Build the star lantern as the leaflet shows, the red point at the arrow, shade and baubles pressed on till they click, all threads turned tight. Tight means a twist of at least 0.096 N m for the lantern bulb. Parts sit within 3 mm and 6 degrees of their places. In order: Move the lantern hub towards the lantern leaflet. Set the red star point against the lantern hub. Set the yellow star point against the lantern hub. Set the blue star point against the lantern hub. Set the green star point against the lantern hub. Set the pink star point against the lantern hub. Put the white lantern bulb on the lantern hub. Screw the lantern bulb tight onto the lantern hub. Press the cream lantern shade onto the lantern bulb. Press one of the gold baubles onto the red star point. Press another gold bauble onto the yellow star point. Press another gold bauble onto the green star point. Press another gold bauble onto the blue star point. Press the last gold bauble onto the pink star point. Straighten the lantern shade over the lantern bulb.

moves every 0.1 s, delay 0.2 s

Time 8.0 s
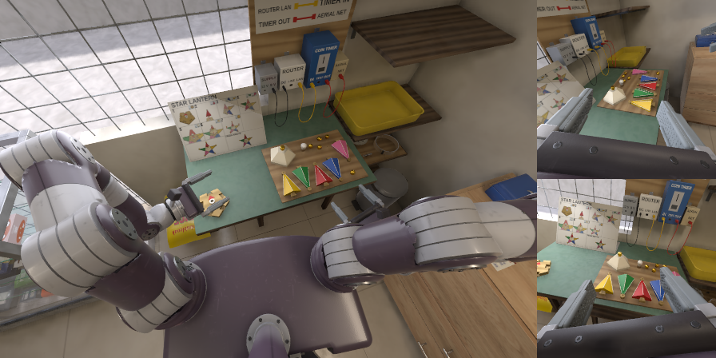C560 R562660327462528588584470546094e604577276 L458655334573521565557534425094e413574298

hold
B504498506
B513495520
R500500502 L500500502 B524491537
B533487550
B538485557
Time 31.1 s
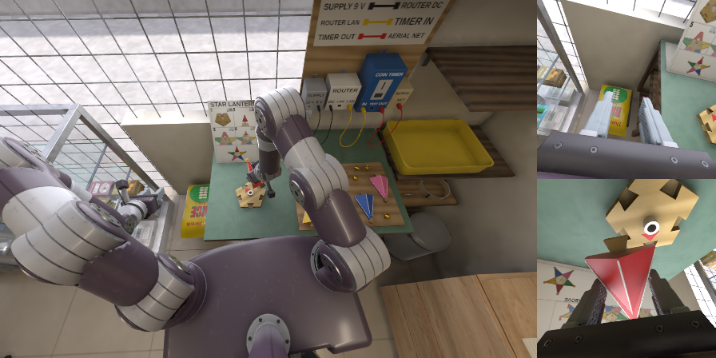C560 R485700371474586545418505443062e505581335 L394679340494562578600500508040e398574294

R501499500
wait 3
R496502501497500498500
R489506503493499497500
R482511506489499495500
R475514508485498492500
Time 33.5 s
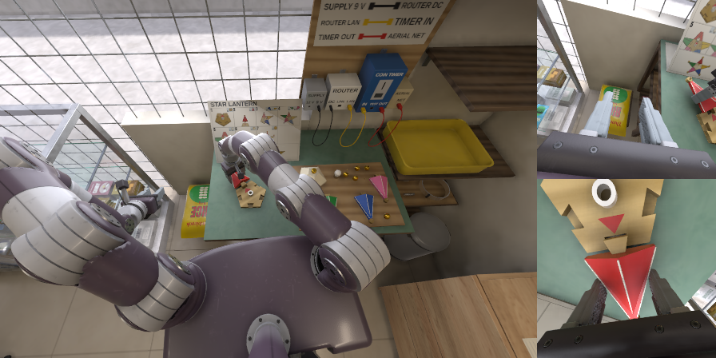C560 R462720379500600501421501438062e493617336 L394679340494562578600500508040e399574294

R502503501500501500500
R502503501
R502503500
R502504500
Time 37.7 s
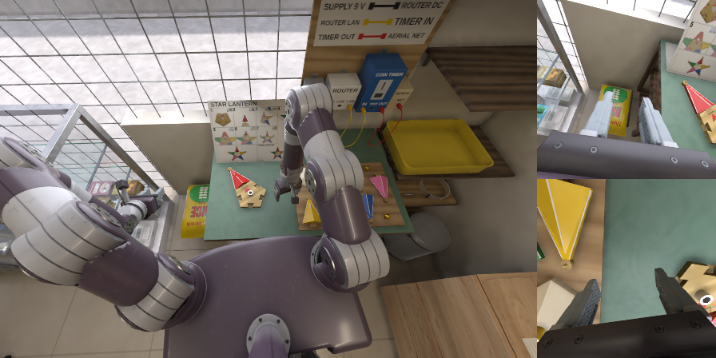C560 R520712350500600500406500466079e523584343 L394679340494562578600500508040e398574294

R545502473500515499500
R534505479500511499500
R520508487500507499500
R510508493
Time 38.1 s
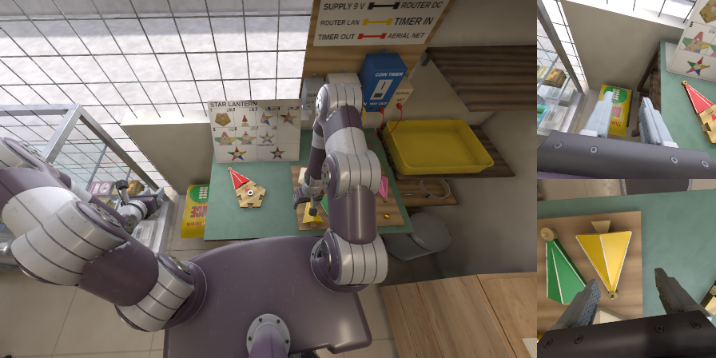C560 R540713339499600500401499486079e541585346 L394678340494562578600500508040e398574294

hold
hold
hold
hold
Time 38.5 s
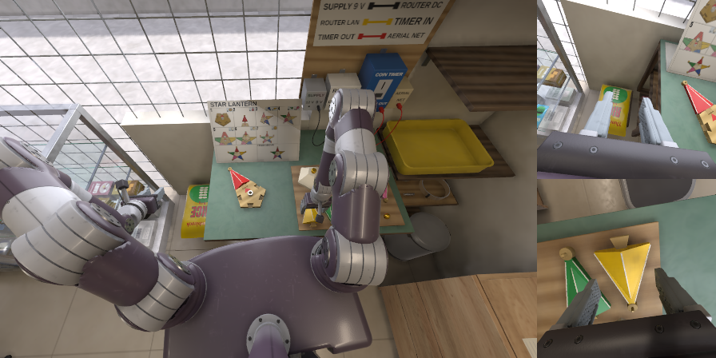C560 R546716335500600500400500493079e547589346 L394678340494562578600500508040e398574294

R501507500500502500497
R500514501499503500500
R500515500499502500497
R501514500
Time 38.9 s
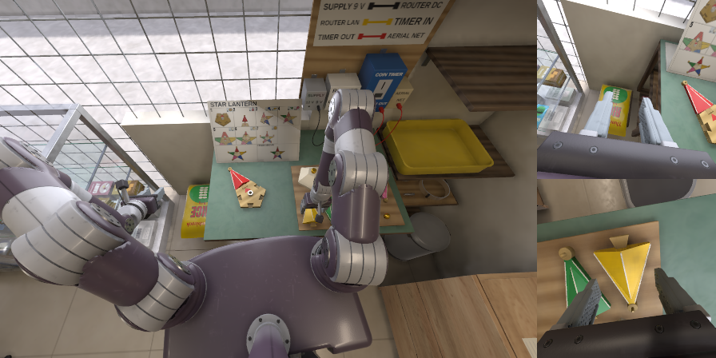C560 R546717336500600500400500494077e547590347 L394678340494562578600500508040e398574294

R501512499
R500508499
R500504499
hold
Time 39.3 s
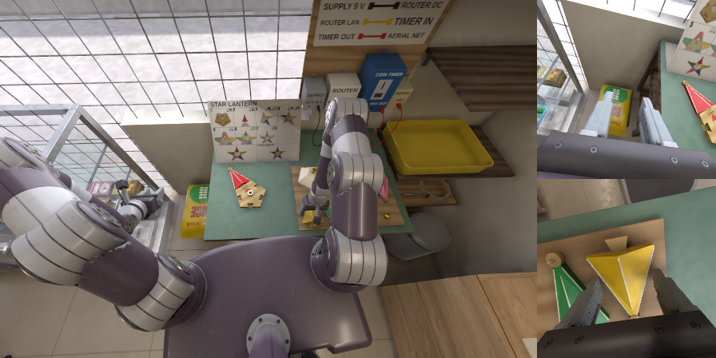C560 R546724336500600499400500495074e547597349 L394678340494562578600500508040e398574294

hold
R501499499500500500497
hold
R500499500501500500497
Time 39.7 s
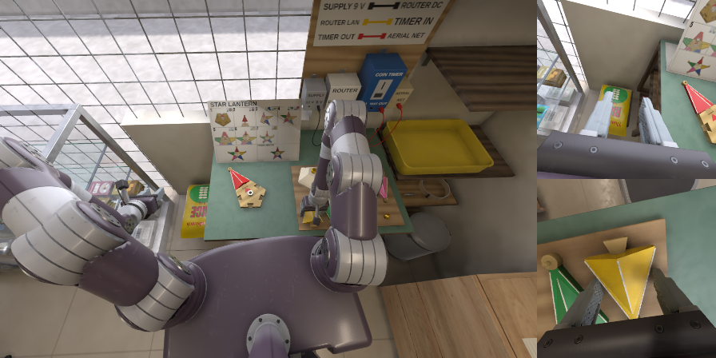C560 R546725336500600499400500495074e547598349 L394678340494562578600500508040e398574294

hold
R500500499500500500497
hold
R501499499500500500497
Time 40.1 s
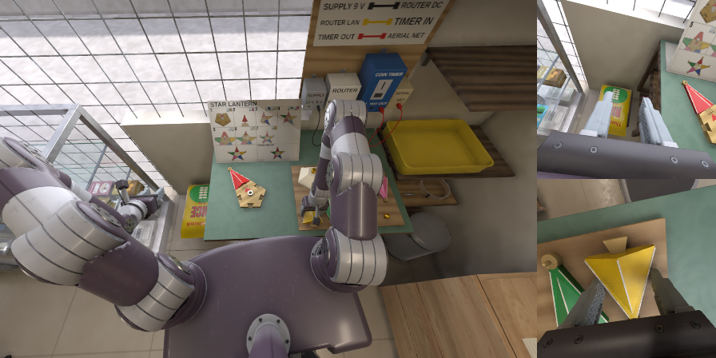C560 R546725336500600500400500495068e546598349 L394678340494562578600500508040e398574294

hold
hold
R500500499500500500497
hold
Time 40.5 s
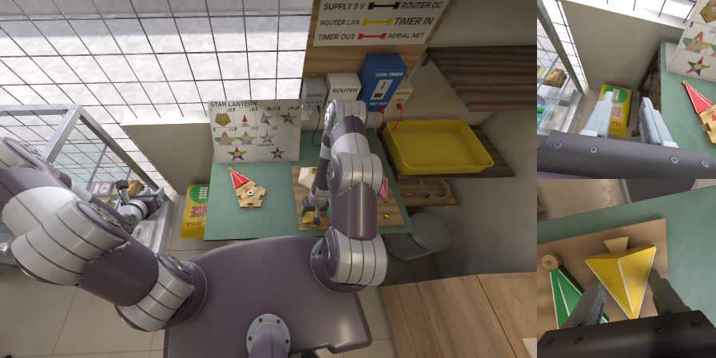C560 R546725336500600500400500495063e546598349 L394678340494562578600500508040e398574294

hold
hold
R501488499
R500476500
R493468506500501501500
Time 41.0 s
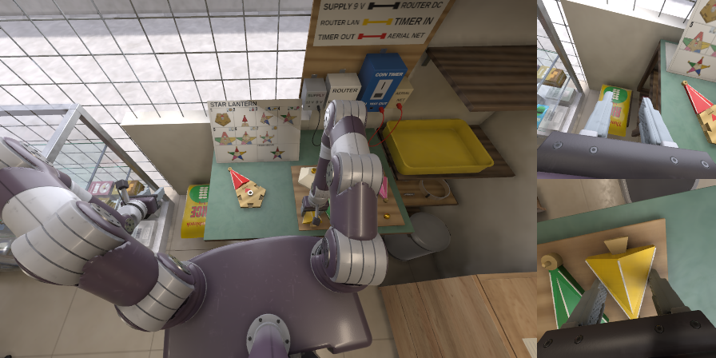C560 R546725336500600500400500495062e546598349 L394678340494562578600500508040e398574294

R485464514500503501500
R474472525500506500500
R465482533500509500500
R465489531500510500500
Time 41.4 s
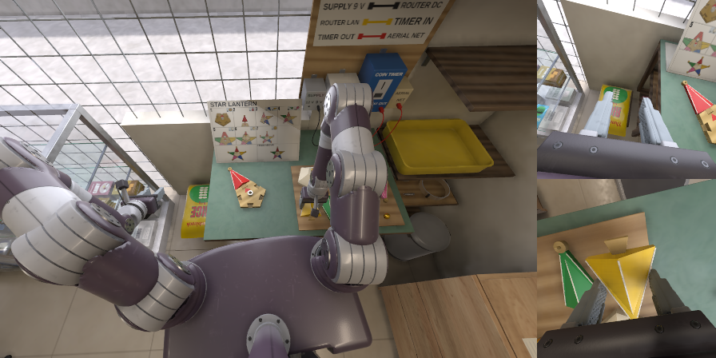C560 R541711341500600500400500499062e543584345 L394678340494562578600500508040e398574294

R471493525500509500500
R478495518500507500500
R481496514500506500500
R475496518501509501500
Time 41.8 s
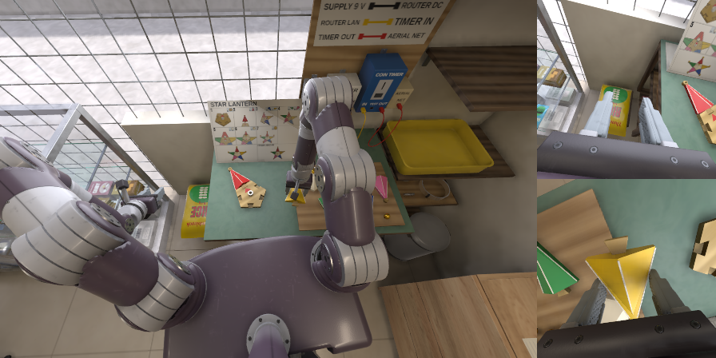C560 R527706353500600500401500513062e530579342 L394679340494562578600500508040e398574294

R465496526501513501500
R457497534500517501500
R455499538500520501500
R459503536500519501500
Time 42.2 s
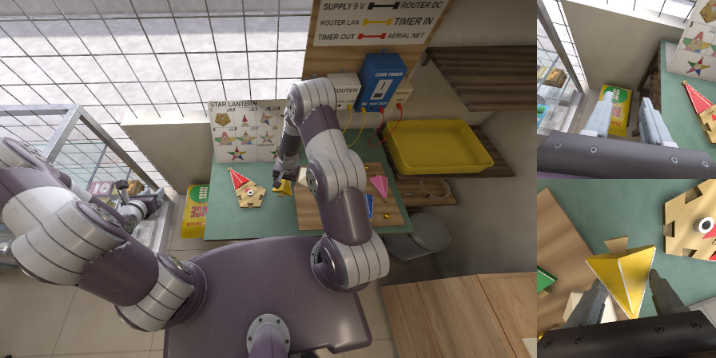C560 R513705363500600500404500529062e521580342 L394678340494562578600500508040e398574294

R464507530501516501500
R475513520501511501500
R486519512501507501500
R495524506
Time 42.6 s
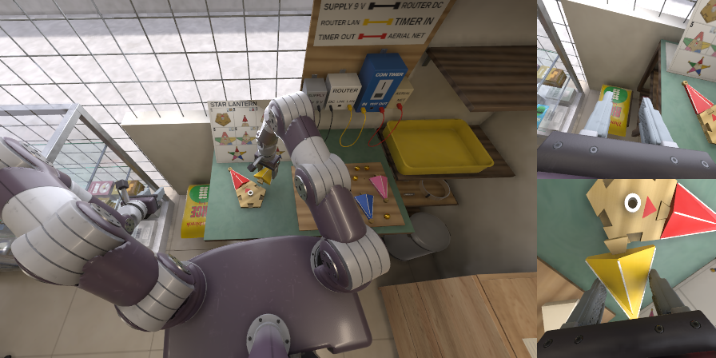C560 R496708377500600500415500553062e512589342 L394679340494562578600500508040e398574293

R499525502501501501500
R500523500
R501518499
R501509499
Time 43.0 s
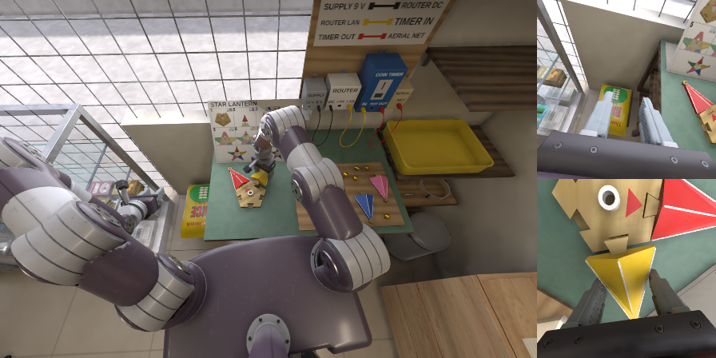C560 R494718380500600500418500558062e510601344 L394678340494562578600500508040e398574293

R501502499
hold
hold
hold
R502500500
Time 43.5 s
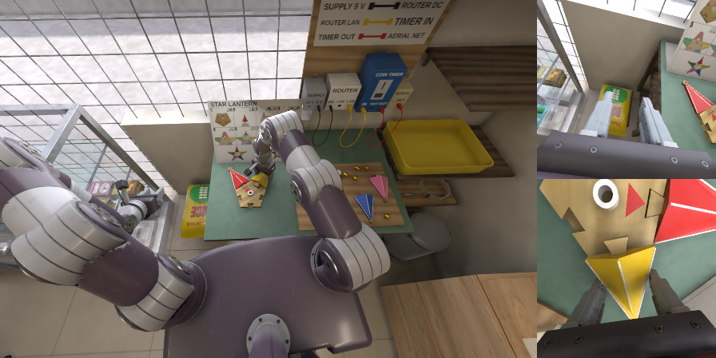C560 R494722380500600500418500557062e509605345 L394679340494562578600500508040e398574294

R502501501
R502502501
R502502500
R502502499
R501503499
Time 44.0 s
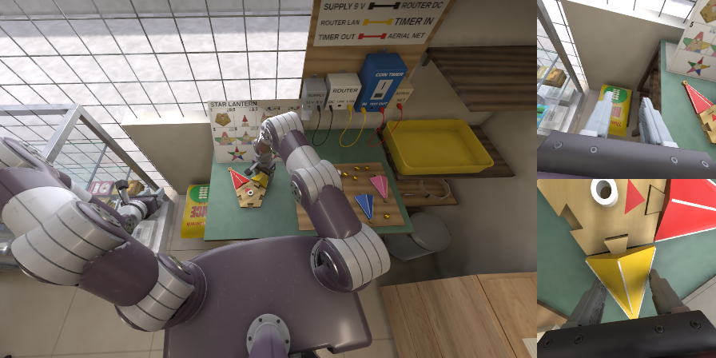C560 R494723380499600500418499557062e510606345 L394679340494562578600500508040e398574293

R501503499
R501503499
R501504500
R501504500
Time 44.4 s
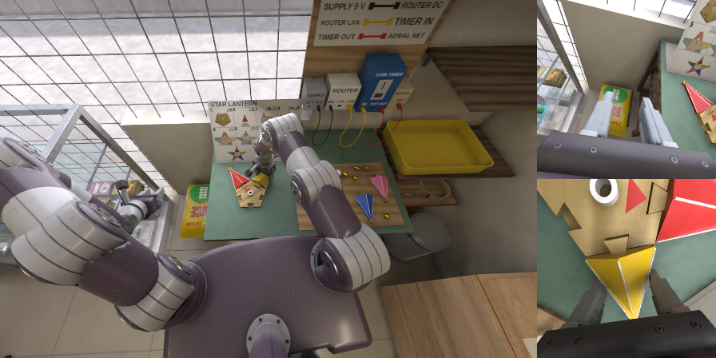C560 R494725380500600500418500557062e510607345 L394679340494562578600500508040e398574294

R501503499
R501503499
R501503499
R501503499
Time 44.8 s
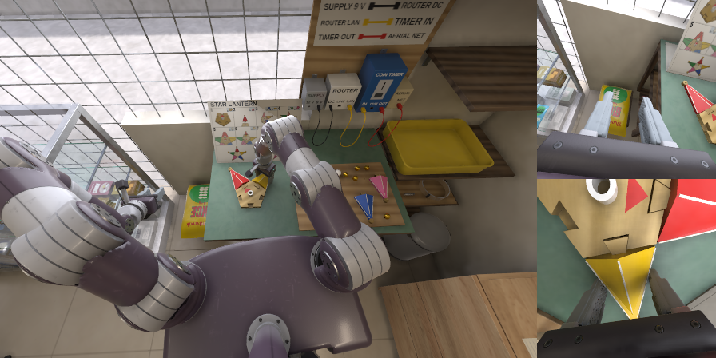C560 R494727380500600500418500557062e510609345 L394679340494562578600500508040e398574293

hold
R501499499
hold
hold
hold
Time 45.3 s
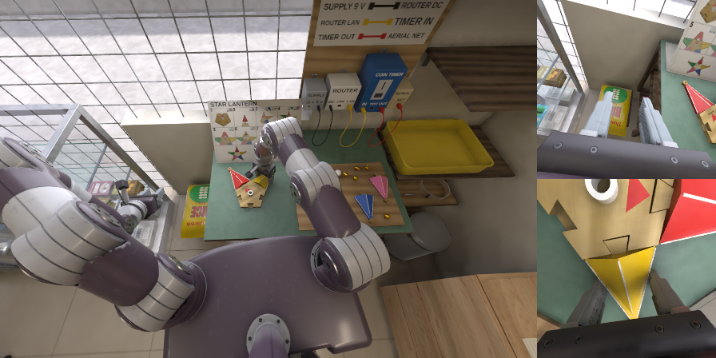C560 R494728380500600500418500557062e510611345 L394679340494562578600500508040e398574294

hold
hold
R501499500500500500515
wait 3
R501498499
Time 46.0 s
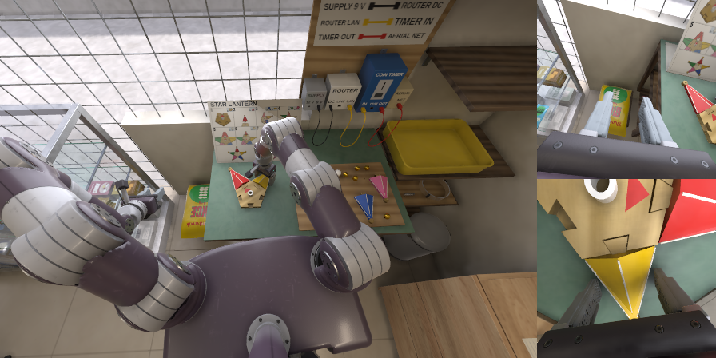C560 R494728380500600500418500557077e510611345 L394679340494562578600500508040e398574293

R501489499
R502479499500501500503
R512473495500506500500
R525471491500513500500
R538471488499520500500
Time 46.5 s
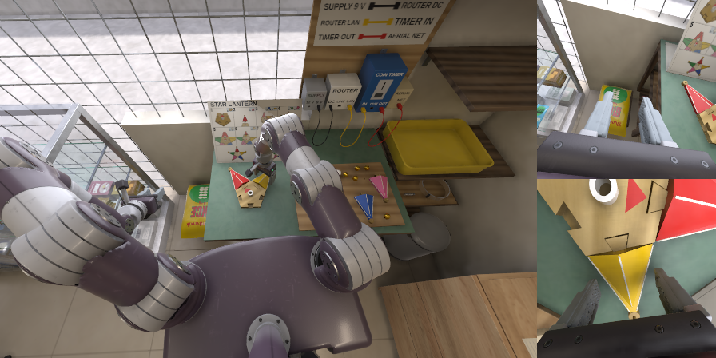C560 R494723380500600500418499558080e510606345 L394679340494562578600500508040e398574293

R548472485499526500500
R554474482499530499500
R555477482499532499500
R553481483499531499500
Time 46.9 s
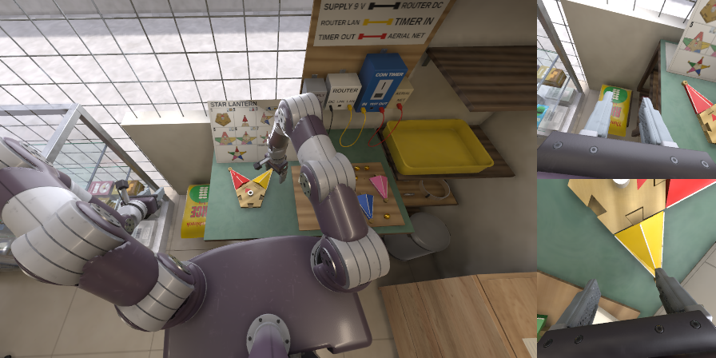C560 R510710376499600501439499579080e520590345 L394679340494562578600500508040e398574294

R547485485499527499500
R535490488499521499500
R525495491500515499500
R525496492500515499500
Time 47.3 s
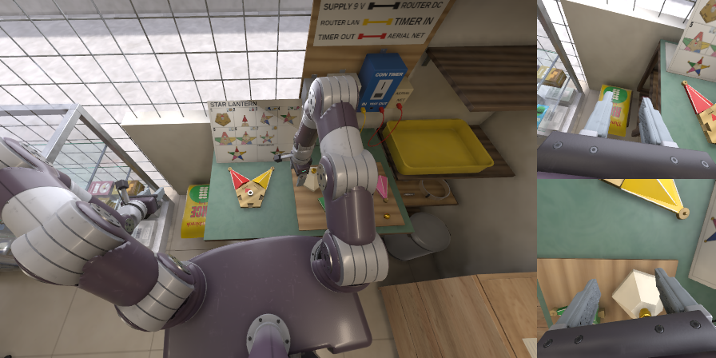C560 R532702369500600501479499598080e534578343 L394678340494562578600500508040e398574294

R531495490499520500500
R543495486500527500500
R554497483500533500500
R558500482500536500500
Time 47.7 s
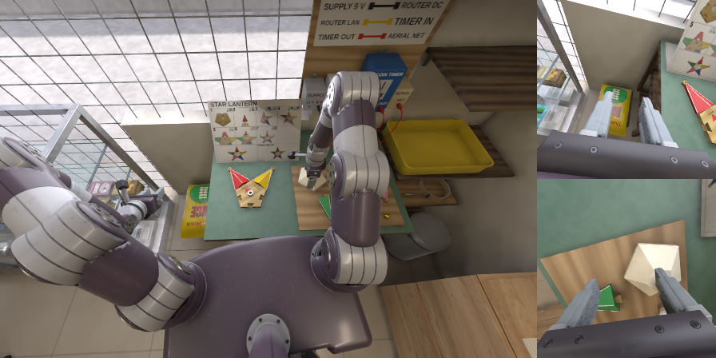C560 R544699366500600500507500600080e544575341 L394679340494562578600500508040e398574294

R559504481499538499500
R559508481499538499500
R558512482500538499500
R558516482500537499500
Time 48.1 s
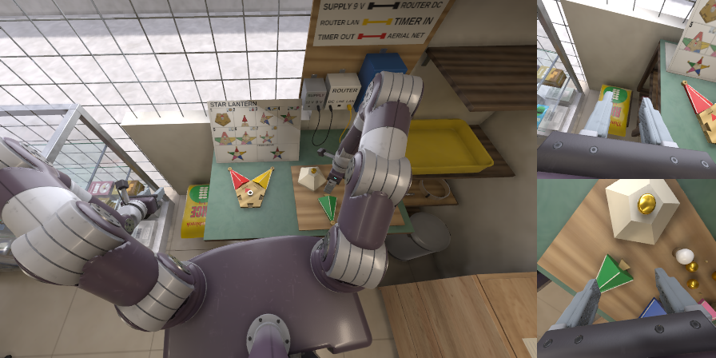C560 R568700358500600500557500582080e562575338 L394678340494562578600500508040e398574294

R556519482500535499500
R551519483500532499500
R545518486500528499500
R531516490500519499500
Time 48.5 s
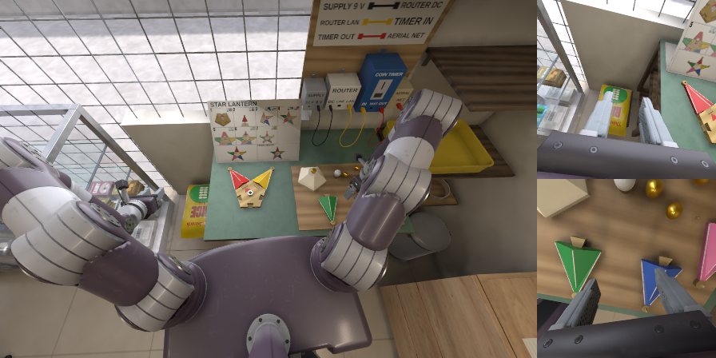C560 R593707351499600500592501538080e582582332 L394678340494562578600500508040e398574294

R517514494500510498500
R507509498500504498500
R502503499500501499500
R500499499
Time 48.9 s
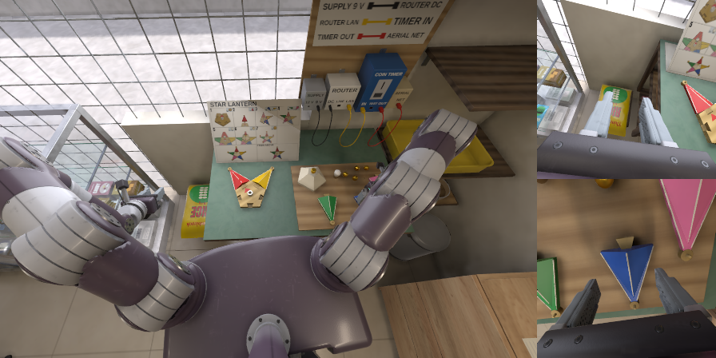C560 R607714346500600500600500508080e591590328 L393678340494562578600500508040e397574294

hold
hold
hold
hold
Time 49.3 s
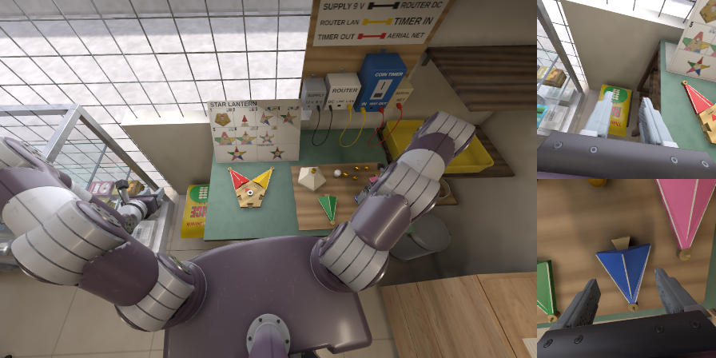C560 R608715346500600500600500507080e592591328 L394678340494562578600500508040e398574294

hold
R499499499
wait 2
R501507497500502500497
R501514496500503501500
R501517497500501501497
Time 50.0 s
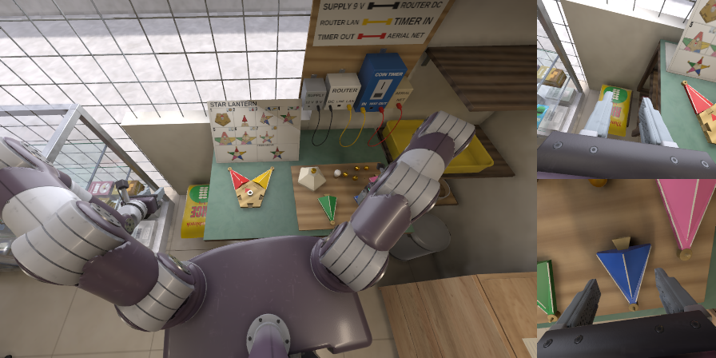C560 R608715346501600500600499507079e592591328 L394678340494562578600500508040e398574294

R500517498
R499514499
R499509499
R500504499
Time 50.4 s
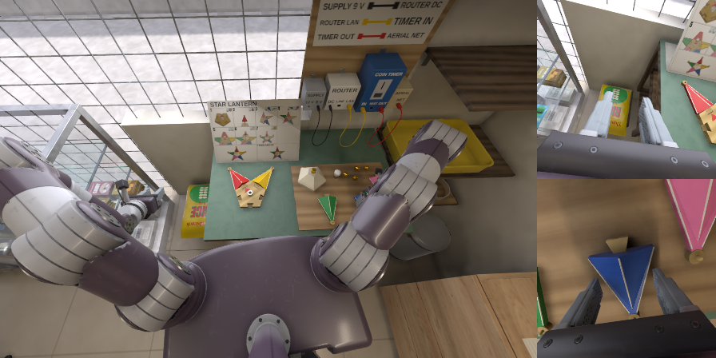C560 R608723345499600499600501505074e593598329 L394678340494562578600500508040e398574294

hold
hold
R500499500501500500497
hold
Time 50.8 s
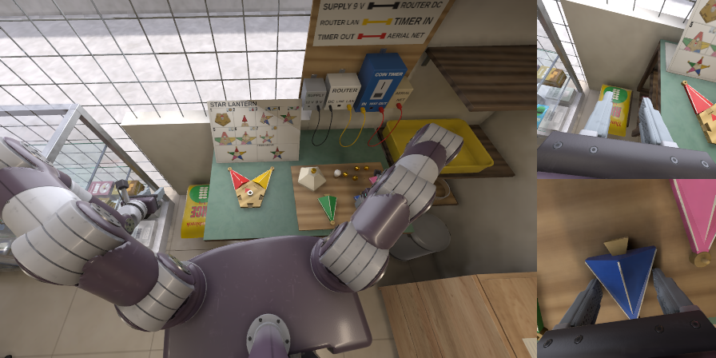C560 R608725345499600500600501505074e594601329 L394678340494562578600500508040e398574294

R499499499500500500497
hold
R500499499500500500497
hold
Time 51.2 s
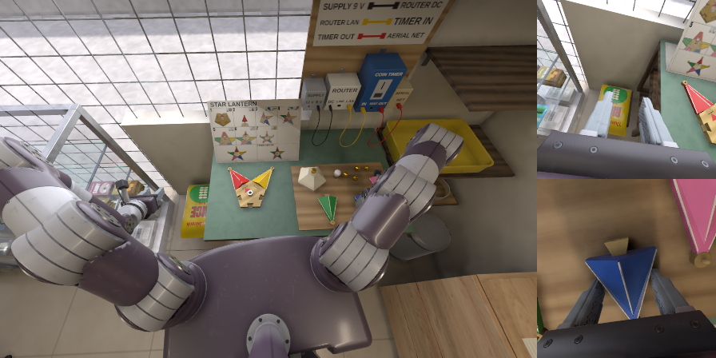C560 R608725345499600500600501505068e594601329 L394678340494562578600500508040e398574294

R500499499500500500497
hold
hold
hold
R499489499
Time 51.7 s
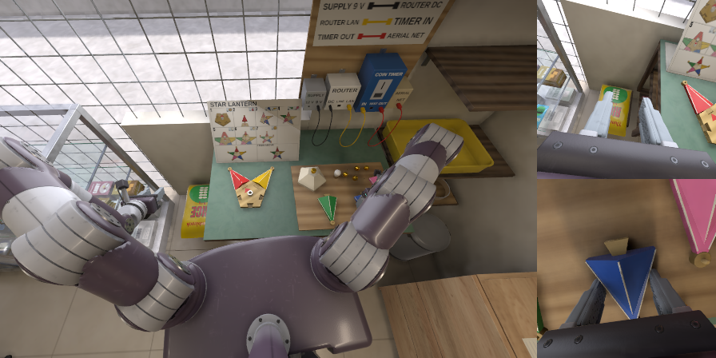C560 R608725345499600500600501505064e594601329 L394678340494562578600500508040e398574294

R497479499
R489474500500498500500
R478473500500494500500
R463479501500490500500
